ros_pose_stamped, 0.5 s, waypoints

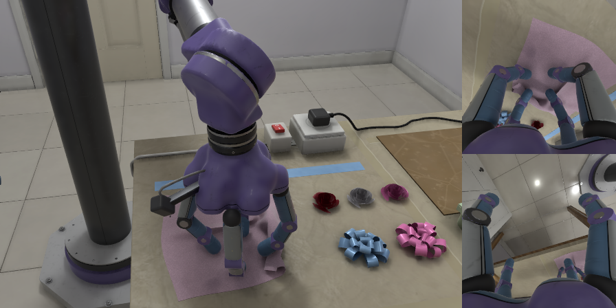R 708 -204 930, 0 0 -100, -21 98 0, 195, tips 0 -110 179, 109 0 179, 0 109 179, -109 0 179. L 745 192 760, 4 5 -100, -45 -89 -7, 53, tips 0 38 178, 34 0 178, 0 -34 178, -34 0 178. Camera 1118 29 1217, -76 30 -58, 36 93 0
right_pose: {position: {x: 0.7084, y: -0.2037, z: 0.9301}, orientation: {x: 0.105, y: -0.995, z: 0.000, w: 0.000}}
right_gripper: {position: 0.1954}
right_thumb: {thumb_x: 0.0000, thumb_y: -0.1096, thumb_z: 0.1789}
right_index: {index_x: 0.1094, index_y: 0.0000, index_z: 0.1790}
right_middle: {middle_x: 0.0000, middle_y: 0.1094, middle_z: 0.1790}
right_ring: {ring_x: -0.1094, ring_y: 0.0000, ring_z: 0.1790}
left_pose: {position: {x: 0.7446, y: 0.1918, z: 0.7603}, orientation: {x: -0.972, y: 0.233, z: -0.015, w: 0.032}}
left_gripper: {position: 0.0530}
left_thumb: {thumb_x: 0.0000, thumb_y: 0.0382, thumb_z: 0.1780}
left_index: {index_x: 0.0342, index_y: -0.0003, index_z: 0.1785}
left_middle: {middle_x: -0.0001, middle_y: -0.0344, middle_z: 0.1784}
left_ring: {ring_x: -0.0345, ring_y: 0.0001, ring_z: 0.1784}

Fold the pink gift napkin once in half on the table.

right_pose: {position: {x: 0.7084, y: -0.2036, z: 0.9300}, orientation: {x: 0.105, y: -0.994, z: 0.000, w: 0.000}}
left_pose: {position: {x: 0.7466, y: 0.1984, z: 0.7587}, orientation: {x: -0.972, y: 0.233, z: -0.011, w: 0.031}}
left_gripper: {position: 0.0719}
left_thumb: {thumb_x: 0.0000, thumb_y: 0.0508, thumb_z: 0.1791}
left_index: {index_x: 0.0427, index_y: -0.0003, index_z: 0.1785}
left_middle: {middle_x: -0.0001, middle_y: -0.0423, middle_z: 0.1784}
left_ring: {ring_x: -0.0424, ring_y: 0.0001, ring_z: 0.1784}
